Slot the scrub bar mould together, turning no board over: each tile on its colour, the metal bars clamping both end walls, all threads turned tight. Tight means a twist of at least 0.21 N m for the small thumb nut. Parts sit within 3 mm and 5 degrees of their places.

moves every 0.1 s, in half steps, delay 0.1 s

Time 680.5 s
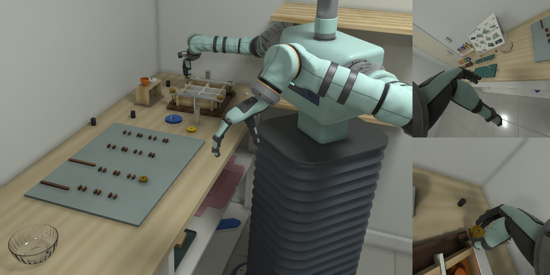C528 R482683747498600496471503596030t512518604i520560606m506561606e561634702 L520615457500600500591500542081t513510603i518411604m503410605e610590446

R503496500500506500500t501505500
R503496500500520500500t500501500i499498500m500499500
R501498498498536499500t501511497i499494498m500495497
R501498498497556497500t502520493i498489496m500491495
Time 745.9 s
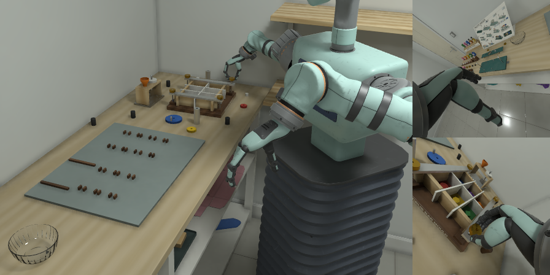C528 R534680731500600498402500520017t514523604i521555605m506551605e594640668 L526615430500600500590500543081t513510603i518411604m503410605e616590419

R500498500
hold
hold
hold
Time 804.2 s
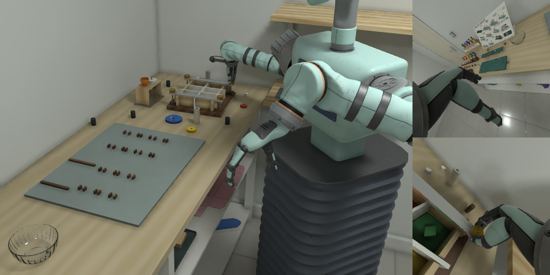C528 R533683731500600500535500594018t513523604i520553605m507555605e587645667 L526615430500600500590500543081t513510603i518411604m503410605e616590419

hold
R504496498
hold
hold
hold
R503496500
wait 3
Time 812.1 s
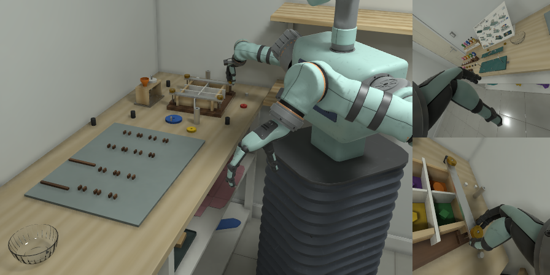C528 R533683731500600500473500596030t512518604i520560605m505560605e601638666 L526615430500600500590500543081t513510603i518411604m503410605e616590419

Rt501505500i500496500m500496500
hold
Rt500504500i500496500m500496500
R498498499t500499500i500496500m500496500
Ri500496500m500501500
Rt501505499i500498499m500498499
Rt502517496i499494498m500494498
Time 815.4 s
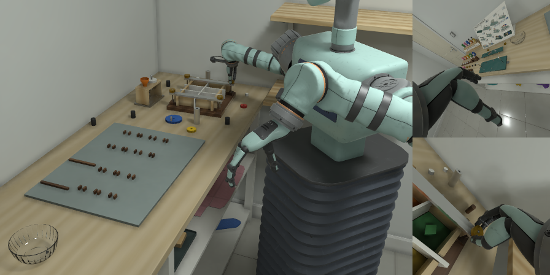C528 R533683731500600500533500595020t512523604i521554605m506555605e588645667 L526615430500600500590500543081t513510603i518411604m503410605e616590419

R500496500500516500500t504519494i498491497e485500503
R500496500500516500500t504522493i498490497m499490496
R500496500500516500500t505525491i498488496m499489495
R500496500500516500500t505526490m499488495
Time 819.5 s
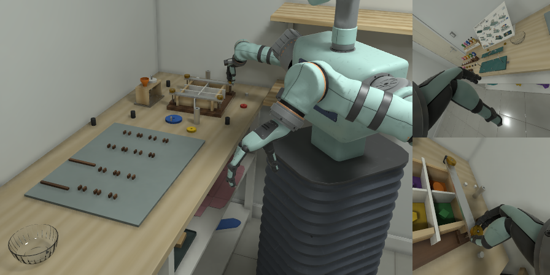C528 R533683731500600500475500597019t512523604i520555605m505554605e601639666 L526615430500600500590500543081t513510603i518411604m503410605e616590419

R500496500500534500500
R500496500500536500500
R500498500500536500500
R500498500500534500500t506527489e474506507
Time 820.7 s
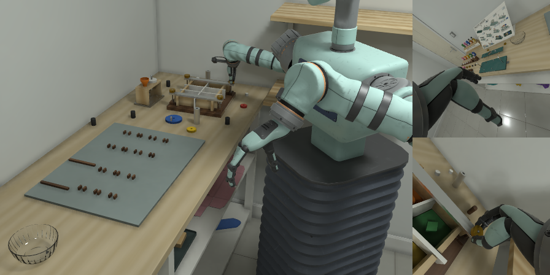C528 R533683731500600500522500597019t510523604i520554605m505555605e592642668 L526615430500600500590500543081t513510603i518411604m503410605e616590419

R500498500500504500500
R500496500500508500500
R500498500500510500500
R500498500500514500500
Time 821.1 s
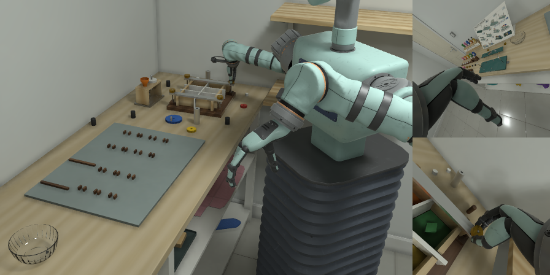C528 R533683731500600500526500596019t511523604i520554605m505555605e591643668 L526615430500600500590500543081t513510603i518411604m503410605e616590419

R498496499500516500500
R498496499500516500500t508527489
R500498500500516500500
R500498500500516500500
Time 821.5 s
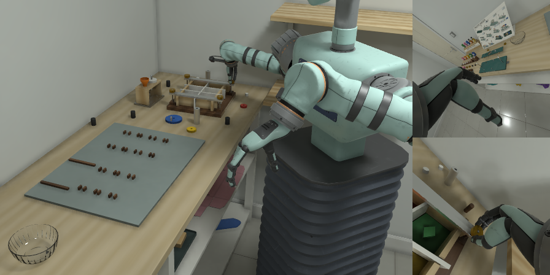C528 R533683731500600500539500592019t511523604i520554605m505555605e587644668 L526615430500600500590500543081t513510603i518411604m503410605e616590419

R500496500500516500500
R498498499500516500500
R498498499500514500500
R500496500500508500500
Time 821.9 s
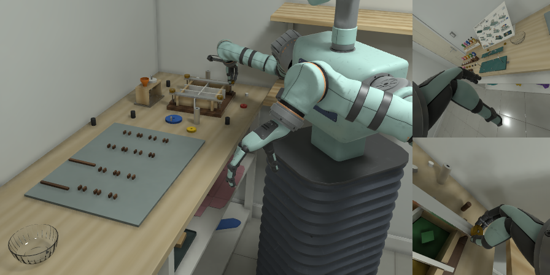C528 R533683731501600500549500587019t512523604i520555605m505555605e583646668 L526615430500600500590500543081t513510603i518411604m503410605e616590419

hold
hold
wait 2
R500498500502490501500t504514496i499493498m500493497
R500498500502478501500t500501500i500499500m500499500
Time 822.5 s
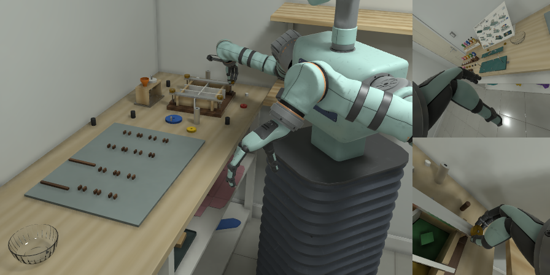C528 R533683731501600500549500587019t512523604i520555605m505555605e584646668 L526615430500600500590500543081t513510603i518411604m503410605e616590419

R500496500499470502500t500499500i500501500m500501500
R500498500497462500500t499499500i500501500m500502500
R501498498500448500500t499499500i500502500m500502500
R501498498500434500500t499498500i500502500m500502500
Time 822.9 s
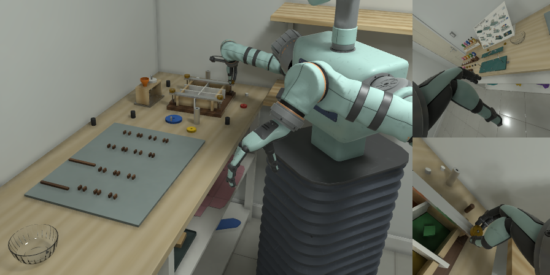C528 R533683731500600500524500597024t512521604i520557605m505557606e592642667 L526615430500600500590500543081t513510603i518411604m503410605e616590419

R503496500500428500500t500496500i500504500m500504500
R503496500500434503500i500502500m500503500
R503496500500460503500t501498500
R502496501500486500500t501500500
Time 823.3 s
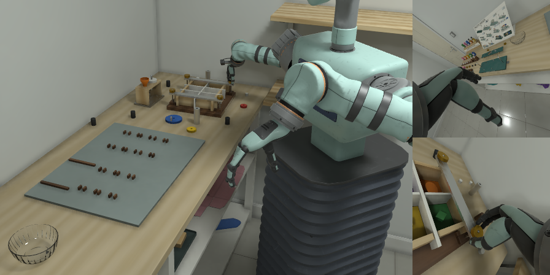C528 R533683731500600500476500597030t512518605i520560605m505561606e601638666 L526615430500600500590500543081t513510603i518411604m503410605e616590419

hold
R500498500i500501500
Rt500503500i500497500m500497500
Rt500505500i500495500m500494500
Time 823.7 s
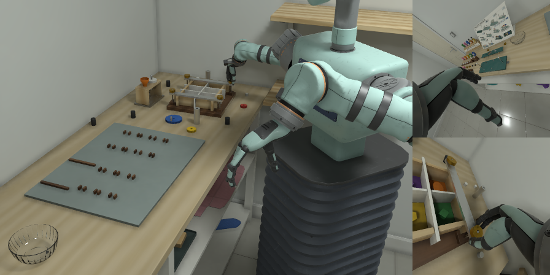C528 R533683731500600500473500596030t513518604i520560605m505561606e601638666 L526615430500600500590500543081t513510603i518411604m503410605e616590419

Rt500505500
R500498500t500501500i500495500m500494500
Rt500504499i499498499m500498499
Rt501514496i499494498m500494497
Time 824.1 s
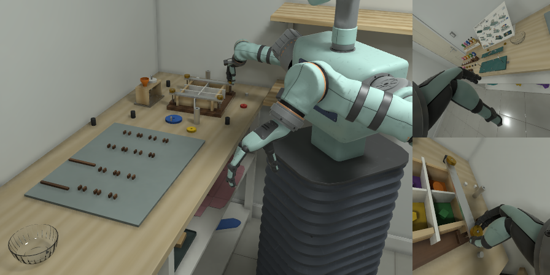C528 R533683731500600500473500596021t513521604i520555605m505555605e601638667 L526615430500600500590500543081t513510603i518411604m503410605e616590419

Rt502523492i498491497m500491495
Rt503526490i498489496m500489495
Rt503526490i498488496
Rt504526490m499489495
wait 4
R500496500500514500500
R500496500500528500500
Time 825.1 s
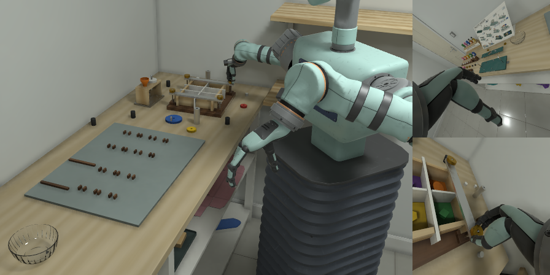C528 R533683731500600500475500597019t512523604i520555605m505554605e601638667 L526615430500600500590500543081t513510603i518411604m503410605e616590419

R499496502500534500500
R500496500500536500500
R500496500500536500500e476506507
R500496500500536500500
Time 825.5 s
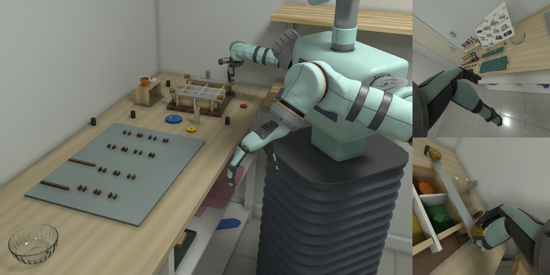C528 R533683731500600500500500600019t510523604i520554605m505555605e596640667 L526615430500600500590500543081t513510603i518411604m503410605e616590419

R500496500500532500500
R500496500500526500500
R500496500500516500500t509526490
hold
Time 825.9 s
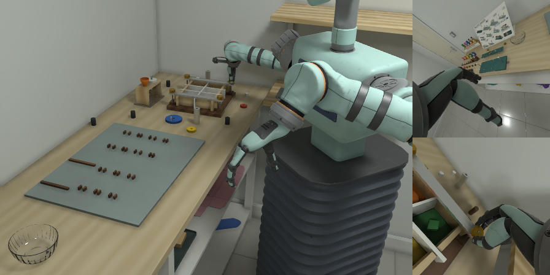C528 R533683731500600500521500598019t508523604i520554605m505555605e592642668 L526615430500600500590500543081t513510603i518411604m503410605e616590419

hold
R500496500500502500500
R501496498500504500500t510526490m499488495
R503496500500508500500
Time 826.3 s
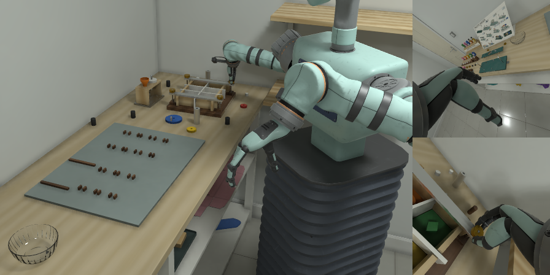C528 R533683731500600500523500597019t509523604i520554605m505555605e591642668 L526615430500600500590500543081t513510603i518411604m503410605e616590419

R502496501500512500500
R500496500500514500500
R500496500500516500500
R500496500500516500500t510526489i498488496
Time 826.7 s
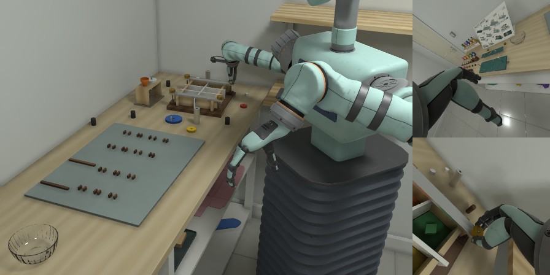C528 R533683731500600500530500595019t510523604i520554605m504555605e590643668 L526615430500600500590500543081t513510603i518411604m503410605e616590419

R500496500500516500500
R500496500500516500500
R500496500500518500500
R500496500500518500500
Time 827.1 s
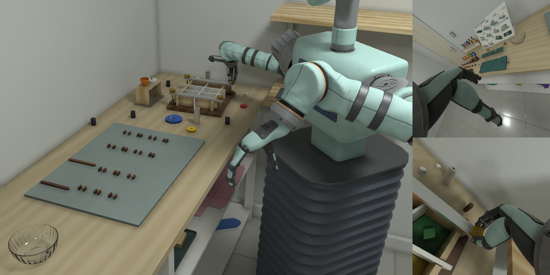C528 R533683731500600500542500591019t510523604i520554605m504555605e586645668 L526615430500600500590500543081t513510603i518411604m503410605e616590419

R500496500500516500500
Rt511526489
R500496500500504500500
hold
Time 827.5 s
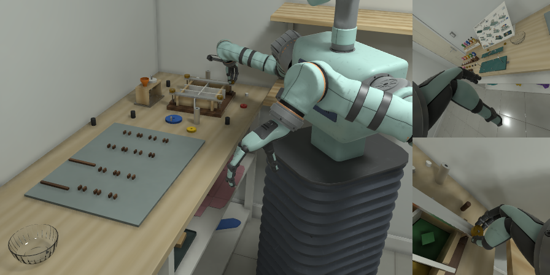C528 R533683731500600500550500587019t510523604i520554605m504555605e583646668 L526615430500600500590500543081t513510603i518411604m503410605e616590419

hold
hold
R500496500500490500500t506514496i499493498m500494498
R500496500500478500500t499500500i500499500m500499500
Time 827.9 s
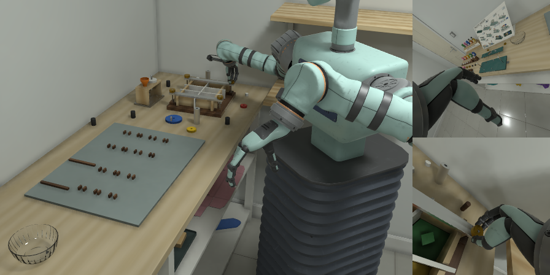C528 R533684731500600500547500588019t510523604i520555605m504555605e584645668 L526615430500600500590500543081t513510603i518411604m503410605e616590419

R500496500500470500500t500499500i500501500m500501500
R501496498500462500500t500499500i500502500m500502500
R501496498500448500500t500499500i500502500m500502500
R501498498500436500500t500498500i500502500m500503500
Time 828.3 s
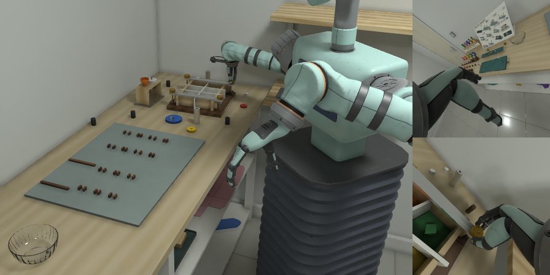C528 R533683731500600500518500598024t510521604i520557605m504557605e592642668 L526615430500600500590500543081t513510603i518411604m503410605e616590419

R503498500499430502500t500496500i500503500m500504500
R503496500499434502500t500497500i500502500
R503496500502458501500t501498500m501501500
Rt502500500i500501500
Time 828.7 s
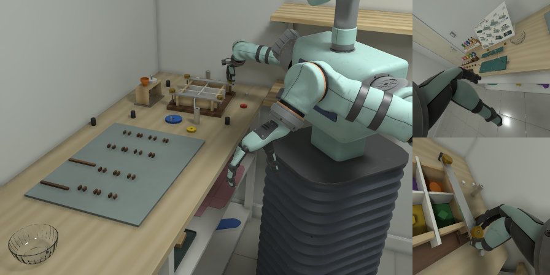C528 R533683731500600501474499596030t510518604i520560605m504561605e601638667 L526615430500600500590500543081t513510603i518411604m503410605e616590419

hold
Rm501500500
Rt501502500i500497500m501497500
Rt501504500i500495500m501495500
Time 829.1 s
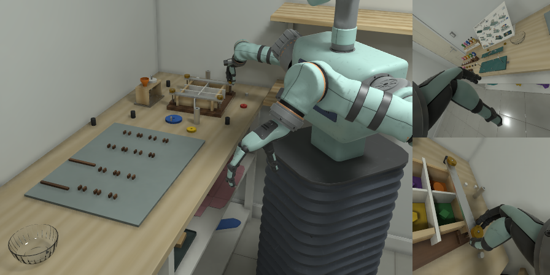C528 R533683731500600501473499596029t512518604i520560605m505560605e602638666 L526615430500600500590500543081t513510603i518411604m503410605e616590419

Ri500495500m500495500
R501496498498500499500t501504501i500495500m500495500
Rt501503500i500498500m500498500
Rt501513497i499493498m499493497
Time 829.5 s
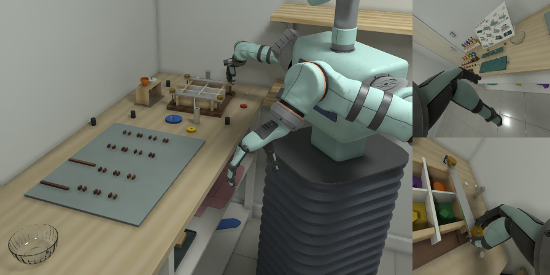C528 R533683731500600500473500596022t513521605i520555606m506556606e601637667 L526615430500600500590500543081t513510603i518411604m503410605e616590419

Rt502523492i498489496m499488495
Rt502526490i498487495m499487494
Rt501520493i498489497m500489496
Rt501518494i499490497
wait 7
Rt499519494
hold
Rt499520493
Rt500523492i498488496m499487495
R500496500500502500500t501527490i497486496m499486494
R500496500502514501500
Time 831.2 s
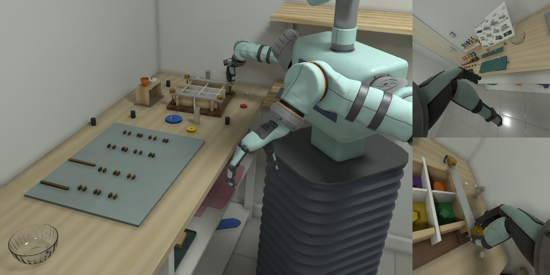C528 R533683731500600500474500596019t513523604i521554605m505555605e601637667 L526615430500600500590500543081t513510603i518411604m503410605e616590419

R501496498502526501500t501527489e489502504
R501496498500534500500t500520493i498491497m500489496
R501496498500536500500t502519494m500489496
R503496500500536500500t504520494m500488495
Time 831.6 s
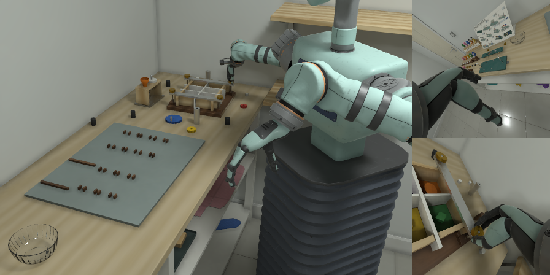C528 R533683731500600500494500600019t509523604i520553605m505556606e598639668 L526615430500600500590500543081t513510603i518411604m503410605e616590419

R504496498500534500500t506522492i499490496m499486494
R504496498500530500500t507525491i498489496m499485493
R504496498498526499500t509526490m499483493
R505496497498516499500m499483492
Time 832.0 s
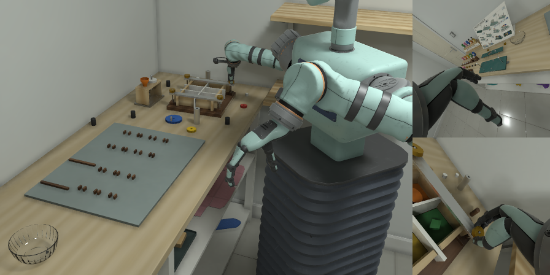C528 R532683731500600501515500599018t507524604i520551605m506556606e594641668 L526615430500600500590500543081t513510603i518411604m503410605e616590419

R507496498500506500500t511526490
hold
hold
Rt512526490
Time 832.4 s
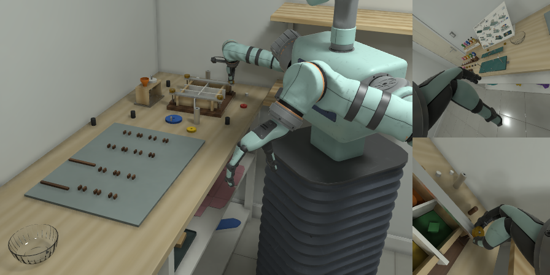C528 R532683731500600500522500598017t507524604i520551605m507556606e592641668 L526615430500600500590500543081t513510603i518411604m503410605e616590419

R508496499500502500500
R510496498500506500500
R510496498500508500500
R508496499498508499500
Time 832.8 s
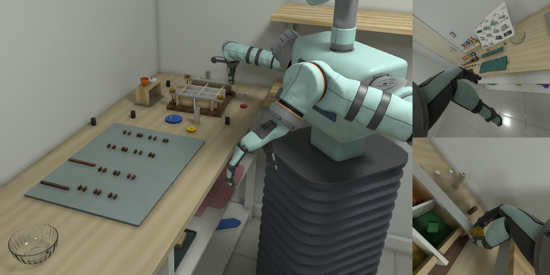C528 R533683731500600501524499597018t509524604i520552605m507556606e591642668 L526615430500600500590500543081t513510603i518411604m503410605e616590419

R508496499498508499500t511526489i498489495
R508496499500508500500
R508496499500508500500
R507496498500510500500
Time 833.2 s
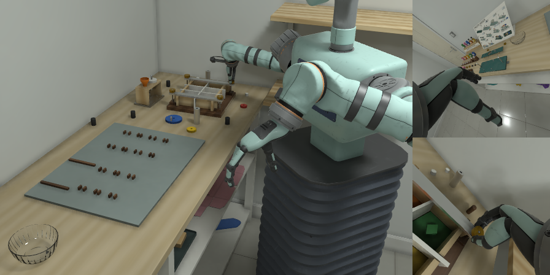C528 R533683731500600500529500596018t512523604i521552604m507556605e590642668 L526615430500600500590500543081t513510603i518411604m503410605e616590419

R507496498500510500500
R507496498500508500500
R507496498500508500500
hold
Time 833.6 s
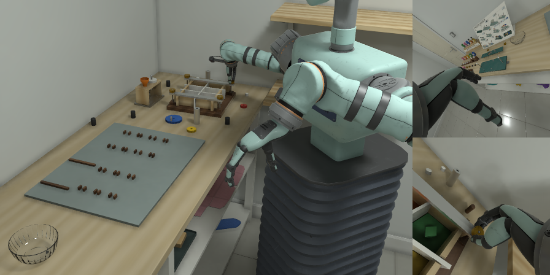C528 R533683731500600500534500594018t512524604i521552604m507556605e589643668 L526615430500600500590500543081t513510603i518411604m503410605e616590419

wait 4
R504496498500500500500
hold
Rt510526489i497490497m497482492
hold
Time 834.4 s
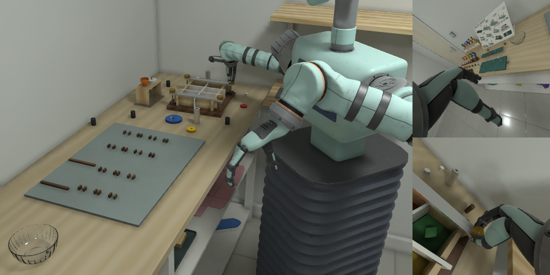C528 R533683731500600501535499594018t512524604i521552604m507556605e588643668 L526615430500600500590500543081t513510603i518411604m503410605e616590419

R504496498500498500500t506517495i498494498m499489496
R507496498500490500500t500503499i500499499m501498499
R508496496499478502500t498499500i501501500m501501500
R507496498497468500500t499499500i501501500m501502500
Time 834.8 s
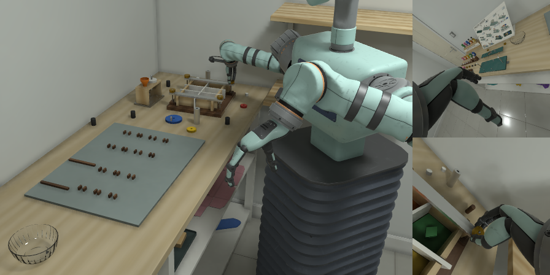C528 R533683731500600501530499596020t513523604i520553605m506557606e591642668 L526615430500600500590500543081t513510603i518411604m503410605e616590419

R504496498498452499500t499498500i500501500m501502500
R504496498500426500500t499498500i500502500m501502500
R504496498502420501500t499496500i500505500m500503500
R503494500502452501500t499496500i499506500
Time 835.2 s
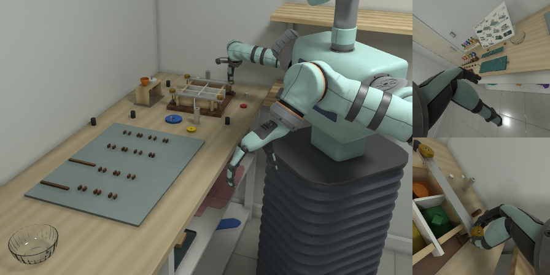C528 R533683731501600500486500599025t513520604i521556605m507560606e601637667 L526615430500600500590500543081t513510603i518411604m503410605e616590419

Rt500498500m499501500
Ri499502500
hold
hold
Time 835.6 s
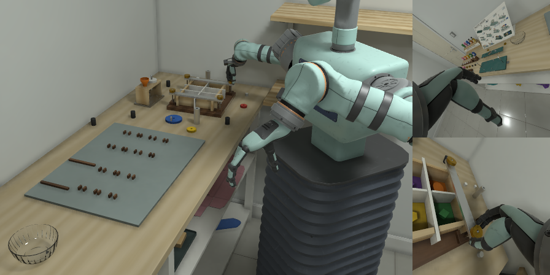C528 R533683731500600500473500596031t512517604i520561605m506561606e602637667 L526615430500600500590500543081t513510603i518411604m503410605e616590419

Rt500502500i500499500m499497499
Rt500505500i500496500m499494499
R498498499i500496500
R498498499t500504500i500496500m500495500
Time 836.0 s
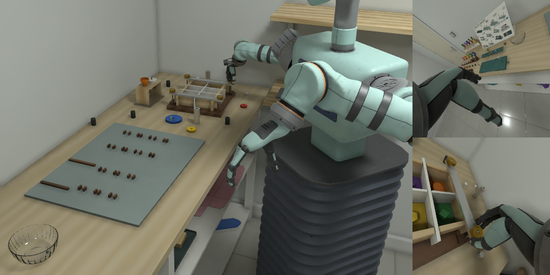C528 R533683731500600500473500596025t512520604i520559605m505557605e602637667 L526615430500600500590500543081t513510603i518411604m503410605e616590419

Rt500499500i500496500m500501500
Ri500496500
Rt501502500i500499500m500498500
Rt502513497i499495498m500493498
Rt502518495i499493498m500491497
Rt502518495i499492498m500491497
Rt502519494i499491497m500490496
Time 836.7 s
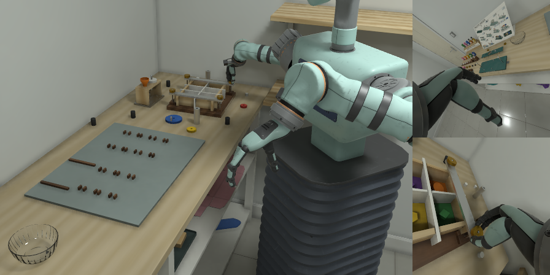C528 R533683730500600500473500596020t512523604i520555605m505556605e602637667 L526615430500600500590500543081t513510603i518411604m503410605e616590419

hold
hold
Ri498492498
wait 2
R500496500500514500500
R500496500500528500500
R498496499500534500500t503519494i499491497
R500496500500536500500t505522492i499490496m499489495
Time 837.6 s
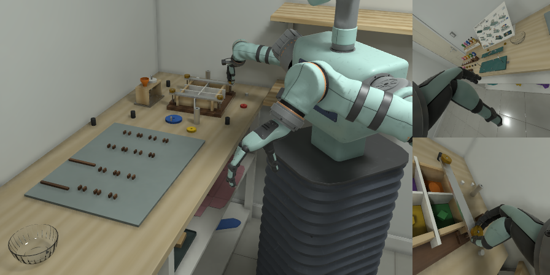C528 R533683730500600500483500599020t511523604i520555605m506556605e600638667 L526615430500600500590500543081t513510603i518411604m503410605e616590419

R500496500500536500500t507525491i498489496m499487494
R500496500500534500500t508526490m499486494
R500496500500532500500t510526490
R500496500500526500500
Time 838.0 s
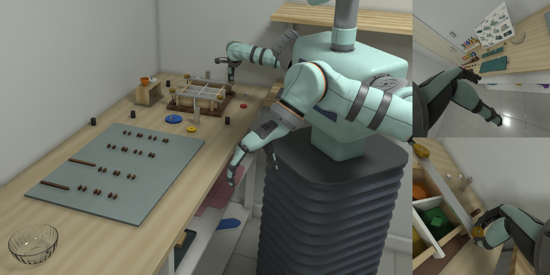C528 R533683731500600500513500599019t506523604i520553604m505556605e593641668 L526615430500600500590500543081t513510603i518411604m503410605e616590419

R503496500500516500500
hold
hold
hold
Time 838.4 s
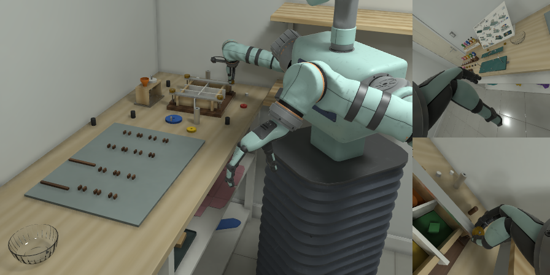C528 R532683731500600500522500597017t511524604i520552604m505557605e591642668 L526615430500600500590500543081t513510603i518411604m503410605e616590419

R508496499500502500500
R508496499500504500500
R508496499500506500500
R508496499500508500500
R508496499500508500500
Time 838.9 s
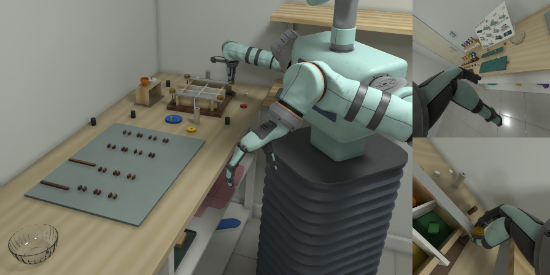C528 R532683731500600500525500597017t511524604i520552604m505557605e591642668 L526615430500600500590500543081t513510603i518411604m503410605e616590419

R508496499498508499500t507524490m499484493
R508496499498510499500
R508496499500510500500
R508496499500508500500
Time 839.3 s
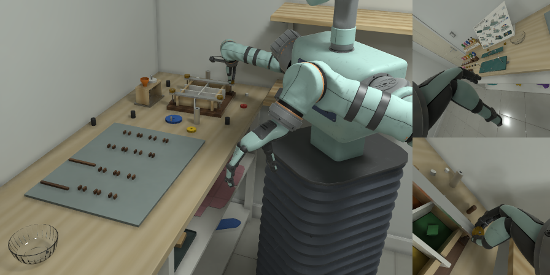C528 R532683731500600500531500595017t511524604i520552604m506557605e589643668 L526615430500600500590500543081t513510603i518411604m503410605e616590419

R508496499500508500500t508525490i499493498
R510496500500510500500
hold
hold
